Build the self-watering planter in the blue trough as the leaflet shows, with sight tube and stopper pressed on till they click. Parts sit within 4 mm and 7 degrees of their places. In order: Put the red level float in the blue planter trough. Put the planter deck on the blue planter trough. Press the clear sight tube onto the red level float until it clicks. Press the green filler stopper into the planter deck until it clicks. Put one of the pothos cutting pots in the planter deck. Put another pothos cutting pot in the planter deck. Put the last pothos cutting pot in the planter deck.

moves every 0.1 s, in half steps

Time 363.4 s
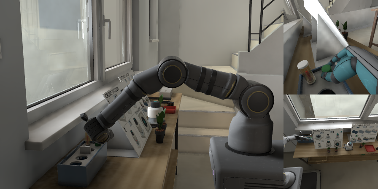C510 R456601542448560561577501564010t513523604i513553605m506538553e522526487

R500518500t505540478i508463477m500500501
R500522500
R502522502t504540478i508462476m500501499
hold
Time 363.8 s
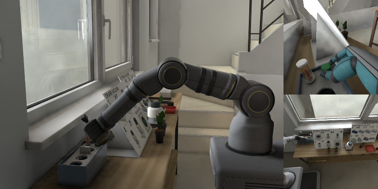C510 R456602542448560561577501564008t517524604i514553605m506538553e521528487

Rt502538478i508461475
R500516502
hold
hold
R500498502t500534484i506466481
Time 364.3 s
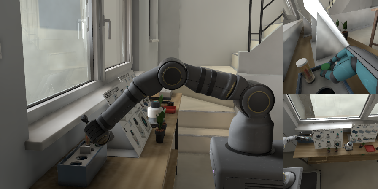C510 R456602542448560561577501564008t517524604i514553605m506538553e521528487

R500484502t499529487i505471485
R500482502t499525490i504474488
Rt500523491i504476490
Rt501521492i504478491
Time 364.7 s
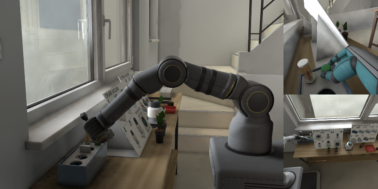C510 R456600542449560561577501564009t515523604i513553605m506538552e522526487

Rt501520493i503480492
Rt502519494i504481493
Rt502518494
R500504502i503482494
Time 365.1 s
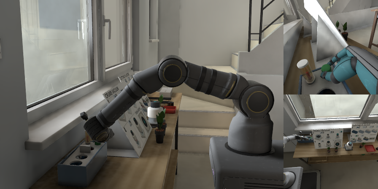C510 R456600542449560561577501564010t515522605i515552605m506538552e522526487

R500510502t501518495i500483494
R502514502i500484494
hold
Rt503518494
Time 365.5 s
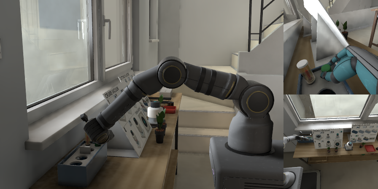C510 R456602542449560561577501564010t515522605i514552605m506538552e522527487

Ri502484494
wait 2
Rt501509498i501492498
Rt500501500i501500500
Rt500499500i501501500
Rt500499500i500502500
Rt500498500i500502500
Rt500498500i500503500
Rt499493500i500508500m500499504
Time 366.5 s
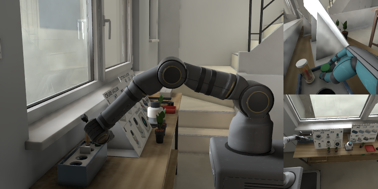C510 R456602542449560561577501564015t516519605i514555606m506538552e522527487

Rt498495500m500498506
Rt498498500m500499507
Ri499502500m500500506
hold
